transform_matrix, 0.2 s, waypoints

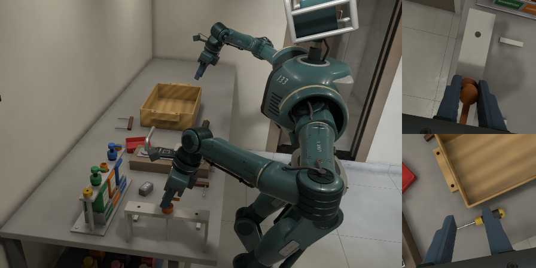R 417 -334 275, 37 -8 -93, -21 -98 0, 35. L 418 369 155, 36 0 -93, -1 -100 -1, 21. Base. Camera 279 1076 748, 7 -88 -47, -99 -11 6
right matrix: 0.905 -0.212 0.370 0.417 -0.196 -0.977 -0.079 -0.334 0.378 -0.001 -0.926 0.275; gripper: 0.035
left matrix: 0.933 -0.011 0.359 0.418 -0.013 -1.000 0.004 0.369 0.359 -0.008 -0.933 0.155; gripper: 0.021
base: 0.000 0.000 0.000

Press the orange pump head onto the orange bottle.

left gripper: 0.000
